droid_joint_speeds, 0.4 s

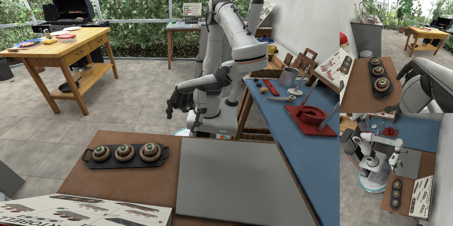R joints -14 -13 117 -76 107 112, 466 -86 195, 37 -19 -91, -45 -89 0, 60, tips 21 11 176, 21 122 178, 9 62 105, -14 57 94, -30 56 84. Torso joints 340. Camera 890 -6 580, -75 -22 -63, -25 97 -3

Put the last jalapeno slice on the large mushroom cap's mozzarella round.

done
